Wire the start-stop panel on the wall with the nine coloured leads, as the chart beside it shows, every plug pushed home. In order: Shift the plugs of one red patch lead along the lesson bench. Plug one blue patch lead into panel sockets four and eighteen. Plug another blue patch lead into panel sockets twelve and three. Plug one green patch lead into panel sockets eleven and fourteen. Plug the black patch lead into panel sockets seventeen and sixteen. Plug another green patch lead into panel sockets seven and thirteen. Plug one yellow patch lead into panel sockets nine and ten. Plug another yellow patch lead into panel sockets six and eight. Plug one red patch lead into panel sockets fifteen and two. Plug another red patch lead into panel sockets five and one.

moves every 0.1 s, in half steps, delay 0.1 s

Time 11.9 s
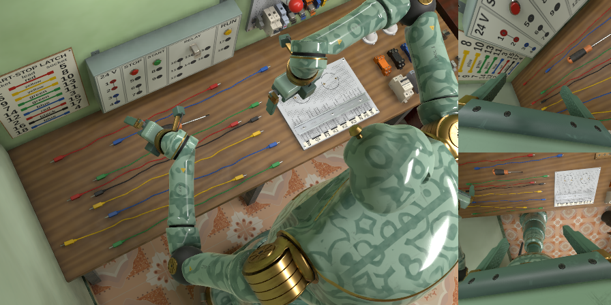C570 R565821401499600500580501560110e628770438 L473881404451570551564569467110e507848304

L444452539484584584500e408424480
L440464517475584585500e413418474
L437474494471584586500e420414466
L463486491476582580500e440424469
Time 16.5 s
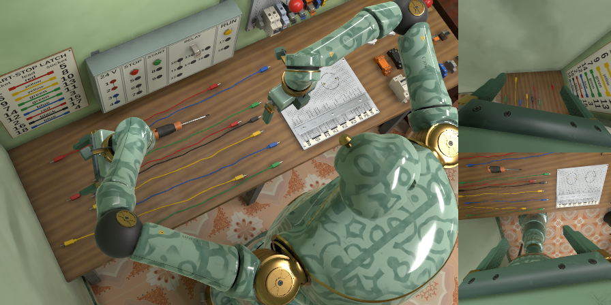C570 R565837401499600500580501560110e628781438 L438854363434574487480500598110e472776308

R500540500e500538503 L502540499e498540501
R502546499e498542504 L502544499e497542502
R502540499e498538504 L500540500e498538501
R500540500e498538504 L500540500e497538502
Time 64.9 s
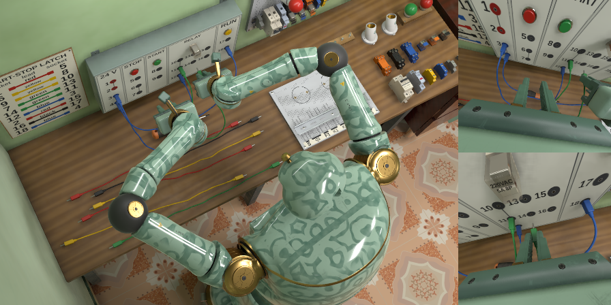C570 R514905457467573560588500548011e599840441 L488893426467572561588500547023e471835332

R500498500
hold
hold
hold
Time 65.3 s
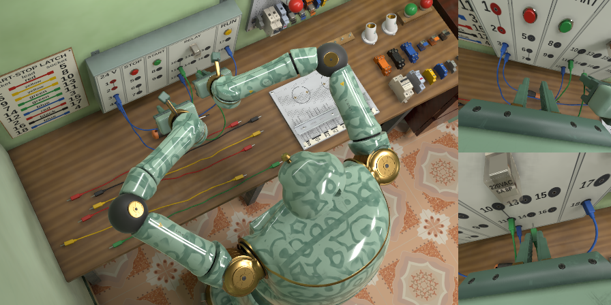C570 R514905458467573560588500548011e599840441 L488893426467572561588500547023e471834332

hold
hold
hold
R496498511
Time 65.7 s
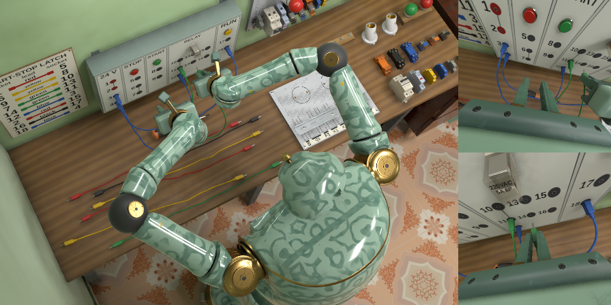C570 R514905458467573560588500548011e599840441 L488893426467572561588500547023e471834332

R490498520
R490498520
R492498516
R493498513
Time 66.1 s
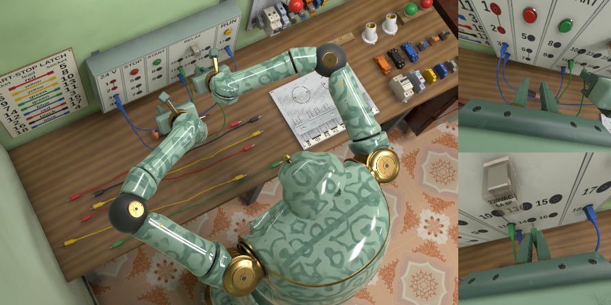C570 R512905461467573560588500548011e599841441 L488893426467572561588500547023e471834332

R493500513
R495500509
hold
hold
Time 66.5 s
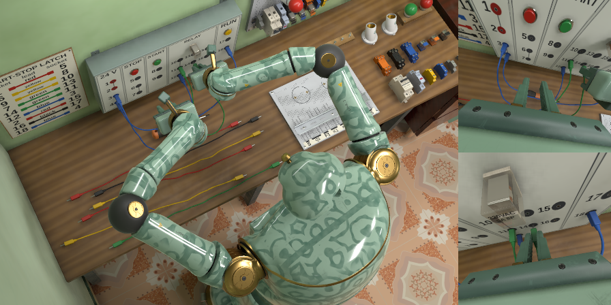C570 R511905464467573559588500548011e598843441 L488892426467572561588500548023e471834332

hold
R496498511503500500500
R492500519
R490500523504500502500
R488500527
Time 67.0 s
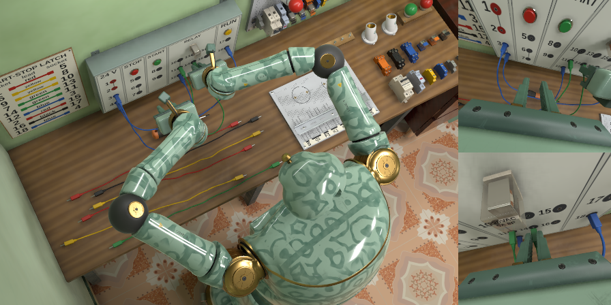C570 R510905465467573560588500548011e597843441 L489892425467572561588500547023e471834332

R492500522
hold
hold
R497500512e501508504 L488510491500490500500
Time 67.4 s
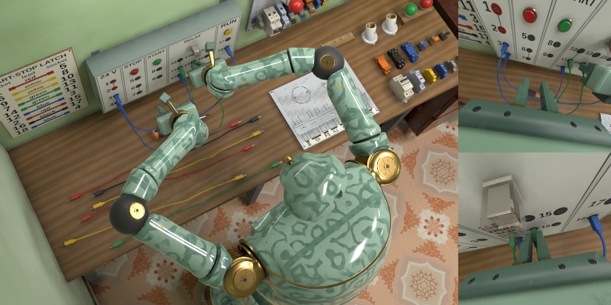C570 R510905465467574559588500548011e597844441 L489892425467572561588500547023e471834332

R502500503505502503510 L476520479500482500500
R503500500 L464528464500472500500
R503498498 L461528454500466500500
R508484484 L461532444499462498500
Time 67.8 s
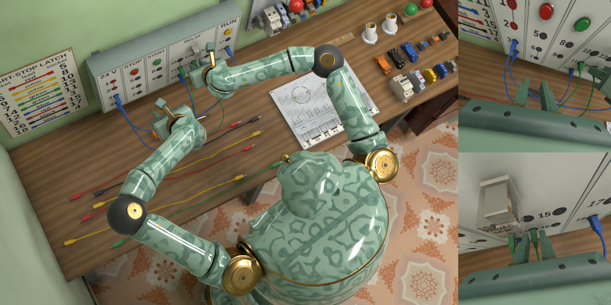C570 R510905466467573560588500548021e598844442 L485895422462572558584500555023e470835330

R516470472501502502500 L460530442499460498500
R533464458500514500500 L458530444499460498500
R550464448500524500500 L460530445500460500500
R562474443500532500500 L460530445500462500500
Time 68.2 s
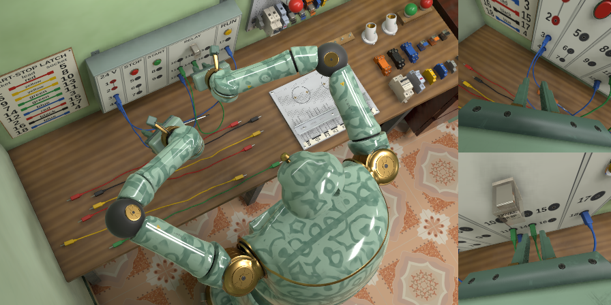C570 R514900461469572562590500544021e599839440 L476902410447572544563499578023e469836329

R569486446499534498511 L458532444499460498500
R573500450499536498500 L458534447499460498500
R575514454497536500500 L458536449499460498500
R573530458497536500500 L459536454500462500500
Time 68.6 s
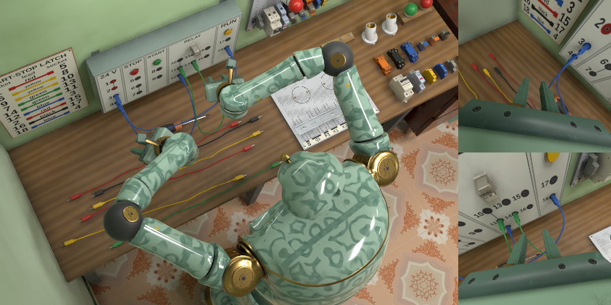C570 R527897450484572568597501523032e600831436 L467909399437573527538499592023e468838328

R572542462499536498500 L459538454500462500500
R565554467499536498500 L459542454499462498500
R560562473499536498500e478534507 L459542454499460498500
R555568477497536500500 L463542456499460498500
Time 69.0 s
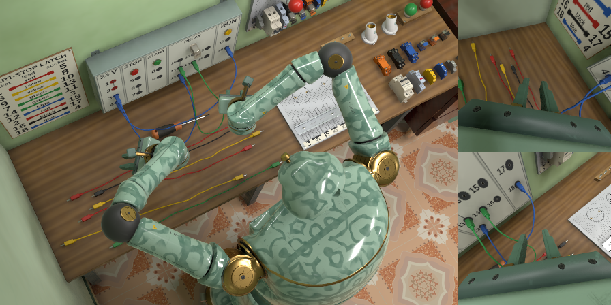C570 R542905442501573569600501498032e598831435 L458918389433573509511499599023e466842328

R554570481497536500500 L464542457500462500500
R550572483499536498500 L464544454500462500500
R549572485499534498500 L464544454500462500500
R544572488500534500500 L465544459499462498500
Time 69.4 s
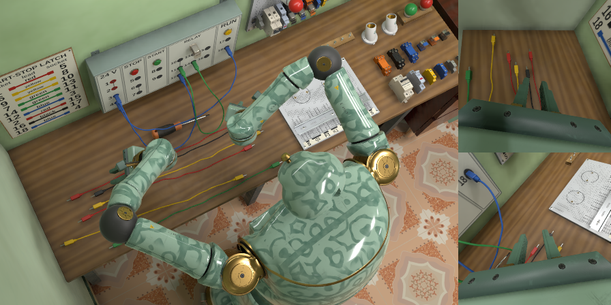C570 R552918439516574566597501475032e594841438 L451926381433574492486499599023e465848328

R539570495498532501500 L466542463499464498500
R529558498497526500500 L472536474500470500500
R520544502499520498500 L481528482500476500500
R510524503500510500500 L491514492500486500500
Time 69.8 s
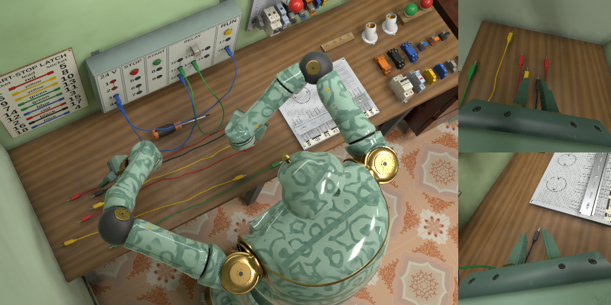C570 R561934437533574559587500451032e592852440 L443936372439574472458500591023e463855328

L496504498
R502500499
R502500499500500500500
hold
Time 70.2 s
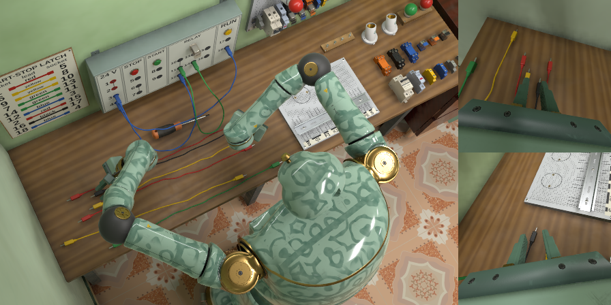C570 R562938438535574557585500447032e591855441 L441938371441574468453500588023e463857329

hold
R498512507500496500500 L498514507500502500497
R494528515500492500500e501524504 L494528515500502500496
R492538516500490500500e502530506 L492536519500502500500
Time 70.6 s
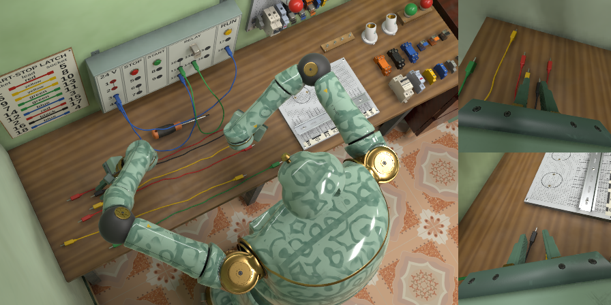C570 R562939438535574557585500448032e591855441 L441939372441574469453500588020e463857330

R496536514500492500500 L494536515500502500500
R498532507500494500500 L498532507
R498526501 L500526503
R502514499 L500516500
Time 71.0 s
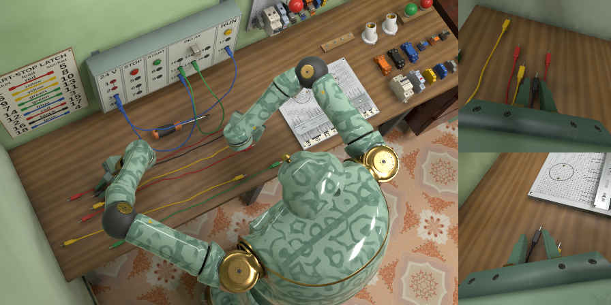C570 R560946441532574559588500453032e591861441 L440946375441574469454500589019e464863334

R502504499 L502506499
hold
R500500500500500500468 L502498499500502500481
hold
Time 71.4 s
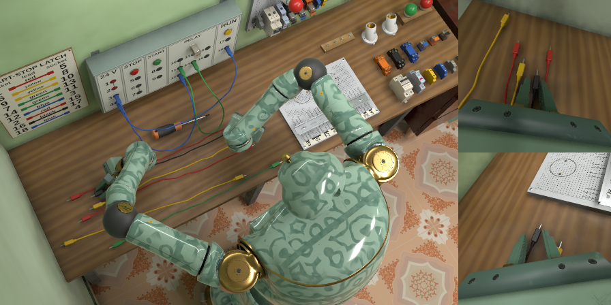C570 R560948441532574559588500453032e591863441 L440949375441574469454500589019e465864334

L500498500500500500500
hold
hold
hold
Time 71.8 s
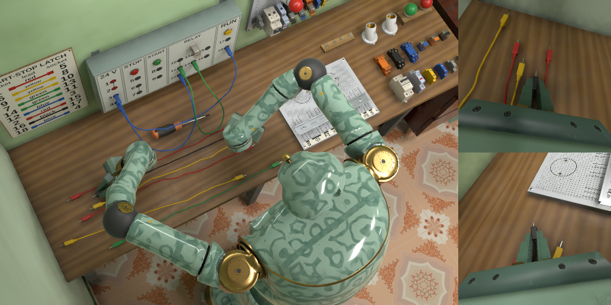C570 R560948441532574559588500453011e591863441 L440949375441574469454500589011e465864334

hold
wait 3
R503486498 L503478490
R505474493 L510456477
R512466480 L527448451
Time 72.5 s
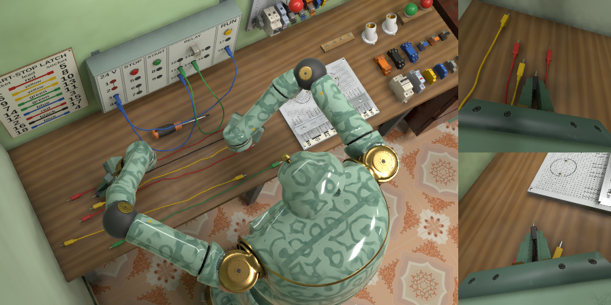C570 R560948441531574559588500453011e591862441 L440947375441574470455500589011e464863334

R520466467 L543450435503504500500e483458437
R525470455500500500500 L551442465506516498500e488460443
R526470452501498502500 L555430512510526497500
R516462472500490503500 L560428547512532496500
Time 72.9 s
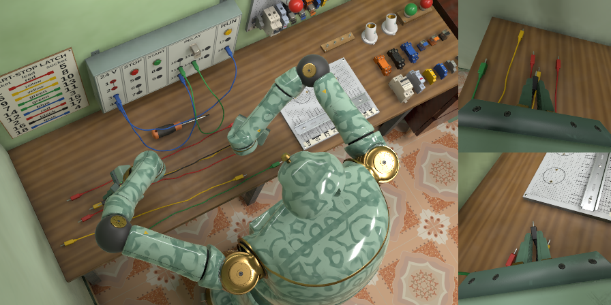C570 R563942436531574559588500453011e591857441 L446938366440575473457498590011e462854323

R502452499501482504500 L560434557513536497500
R490448520499478506500 L562438563513536497500
R485450530499478506500 L562440566515536496500
R486452534499476506500e544464511 L563444567515536496500
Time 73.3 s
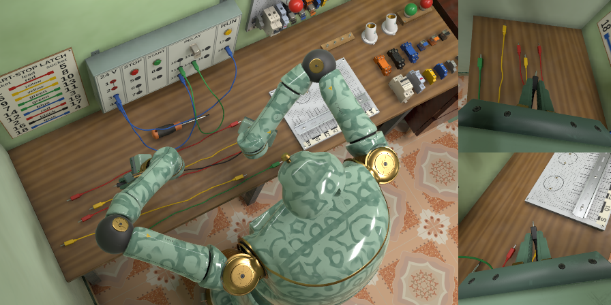C570 R565932433522575562593503464011e595849441 L460923377438578497483490598011e463846322

R487452535502476506500 L562446569515536496500
R487452535502476506500 L564448572515536496500
R486452537501476507500 L566450575513536495500
R487454535501478507500 L566456575513536495500
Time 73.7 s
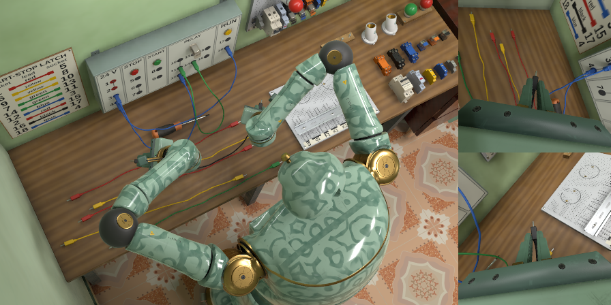C570 R562922441508575565598507480011e605841443 L473911392442579521508480598011e466841325

R487454535501478507500 L568458577515536496500
R487454535499476506500 L568460577515536496500
R487454538501476507500 L569464578516536495500
R487454538502476506500 L567470579516536495500
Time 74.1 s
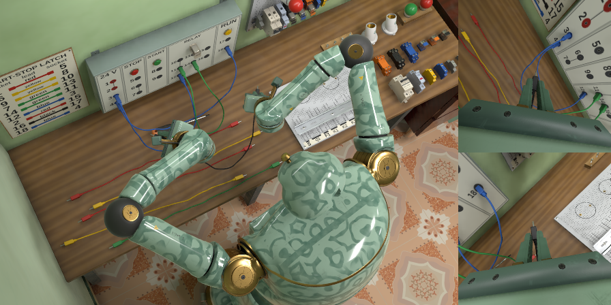C570 R559912448493576565599512497011e617835445 L487902408453577543532470590011e469839331

R486454537502476506500 L567474582515536496500
R483454536501476507500 L568478584515536496500
R483458536501478507500 L570484582516536495500
R478460537501478507500 L568492584516536495500
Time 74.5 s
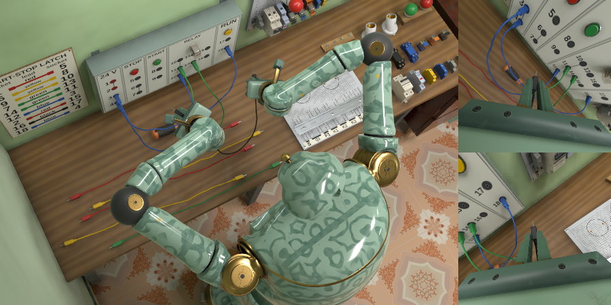C570 R555903456478574563598516514011e630833446 L501897425469573560552460575011e472841339

R473462537501476507500 L567500585515536496500
R466468537501476507500 L564510587515536496500
R463474537501476507500 L561516587515536496500
R460482534501478504500 L554528588513528497500
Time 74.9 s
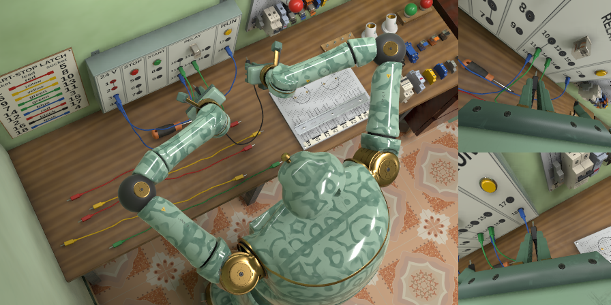C570 R550895464465573559593520530011e638835447 L516896443488567573568452555011e475848348

R462488530501480504500 L545536587510520497500
R470494523501484504500 L530538573
R478498517501488504500 L513530556
R489498509 L503518530
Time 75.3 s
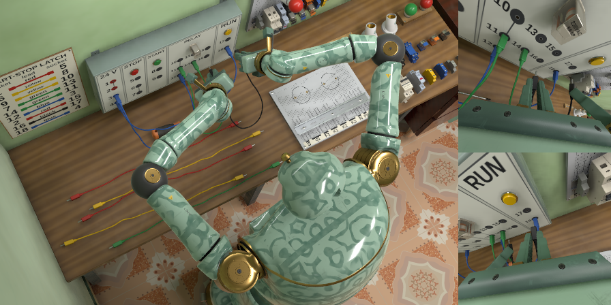C570 R542893471455572553587523544011e638838448 L525903460501562578574447541011e482858359

R494498502 L499510511
hold
L499500498
R502500499500498500500
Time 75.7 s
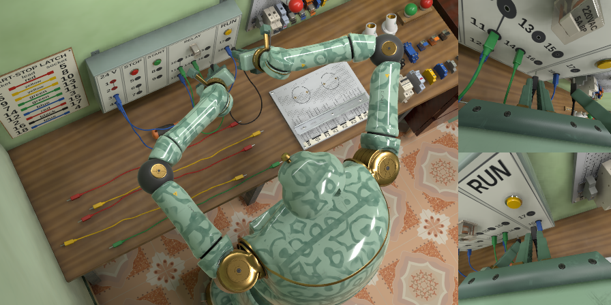C570 R540892472452571552586524546011e638839448 L526905465501562578574447541011e485860362

hold
R502498499
hold
hold
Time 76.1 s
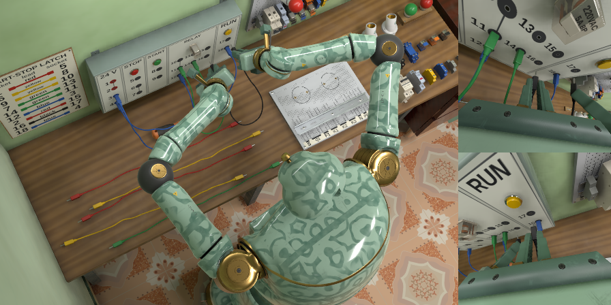C570 R540893472452571552585524547011e638839448 L526905465501562578574447541011e485860362

hold
R496494508 L496498511
R491492515 L492498522
R489494519 L490498523
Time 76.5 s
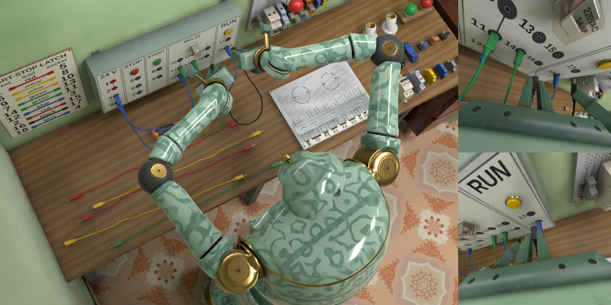C570 R540892473452571552585524547011e638839448 L525905465501562578574447541011e485860362

R492498516 L491498517
R493498513 L493498513
R493498513 L494498512
L495498507
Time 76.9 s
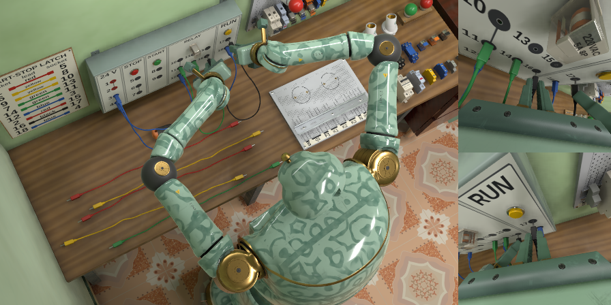C570 R538892476452571552585524547011e636839449 L523905469501562578574447541011e487861364

R498498504
L497498502
hold
R500498503 L498498504
R496500511501502502500 L493500511503500500500
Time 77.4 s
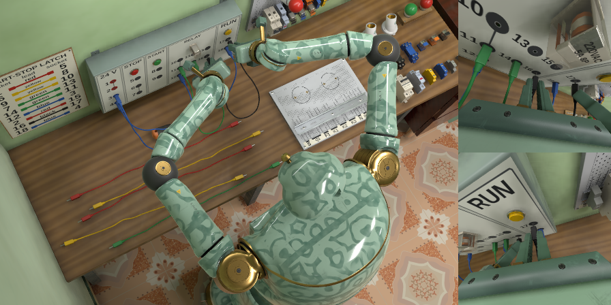C570 R537892477452571551585524547011e636840449 L523905470501563578574447541011e488861364

R492500519502502503500 L489500519504500502500
R489502524 L487500523
R487502528504500502500 L485502527504498502500
R489502524 L484502525
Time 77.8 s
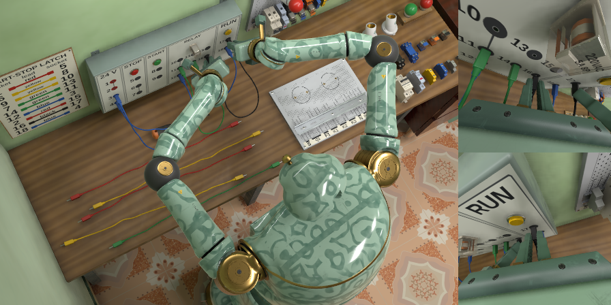C570 R536892479452571551585524546011e635841449 L522905472501562578575447541011e489862365

hold
R489502521505502503500
hold
hold
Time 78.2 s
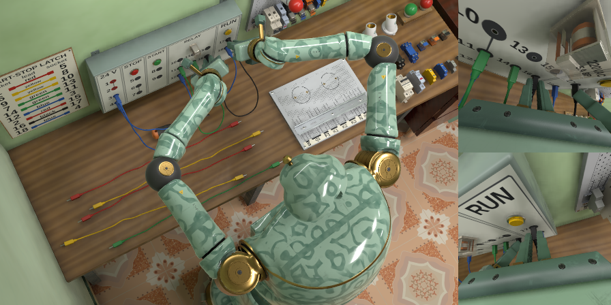C570 R536892479452571552585524546011e634841449 L522905472501562579575447540011e489862365

hold
R494502512 L495502509
R500502503504502502510 L499502498504498502510
R500502500 L500502497
hold
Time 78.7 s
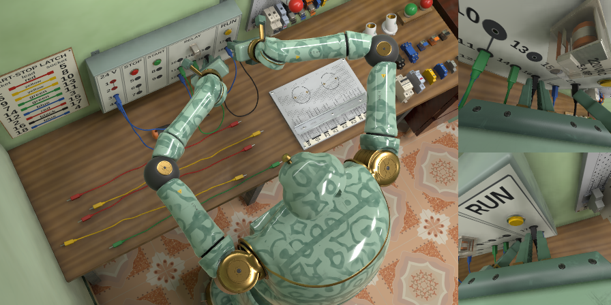C570 R536892479452570552585524546016e635840449 L521905472501561579575447540021e488862365

R502498496501500502500
R503496495 L501496494
R510488490 L500484480
R518476478500502500500 L496468462
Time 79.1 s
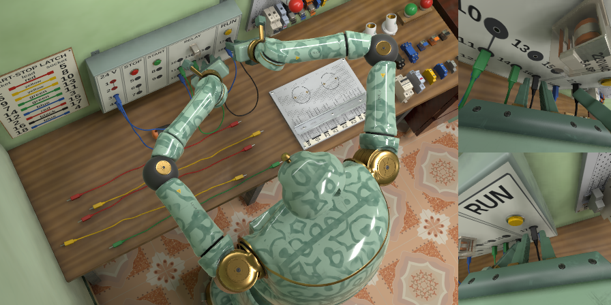C570 R536892479452570553585524546021e635841449 L522906472500561579575447540021e488862365

R530466464502510499500 L481448446
R534466453502520496500 L462440436
R535476447501526494500 L448450424
R534486443501530494500 L441468414499498498500
